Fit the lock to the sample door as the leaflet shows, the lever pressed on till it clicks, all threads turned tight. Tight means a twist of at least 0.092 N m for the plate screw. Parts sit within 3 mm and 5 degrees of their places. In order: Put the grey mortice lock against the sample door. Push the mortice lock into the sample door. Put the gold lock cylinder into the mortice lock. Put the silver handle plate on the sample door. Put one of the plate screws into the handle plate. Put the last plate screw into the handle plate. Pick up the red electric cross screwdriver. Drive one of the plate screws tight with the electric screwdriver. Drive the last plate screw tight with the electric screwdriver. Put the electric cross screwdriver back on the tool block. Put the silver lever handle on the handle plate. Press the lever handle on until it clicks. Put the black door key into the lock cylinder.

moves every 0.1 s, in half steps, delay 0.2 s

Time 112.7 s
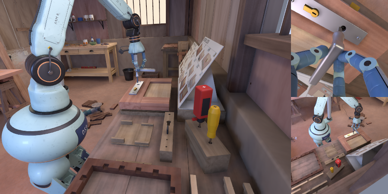C525 R489560480510600499518499598011t500472646i505502647m495502647e432451426

R499504502501498498500
R500500500
R500498500
hold
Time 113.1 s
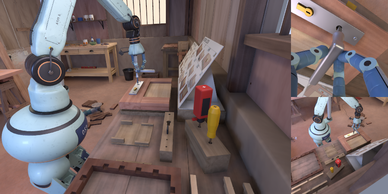C525 R488562482510599499517499599011t500472646i505502647m495502647e433452428

R502502501500500496500
R503506499499498493500
R502508501
R500510500
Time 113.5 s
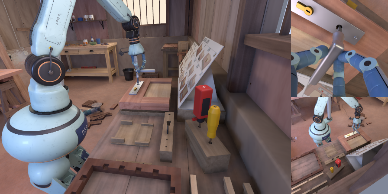C525 R489562482513599499517499599011t500472646i505502647m495502647e433452428

R500512500
R500514500
R500514500
R500514500
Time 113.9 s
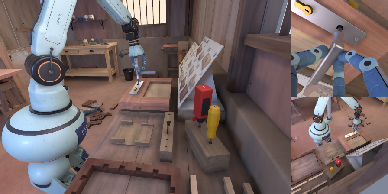C525 R489565482513599499516499599011t500472646i505502647m495502647e434452429

R500514500
R500512500
R500508500
R500504500
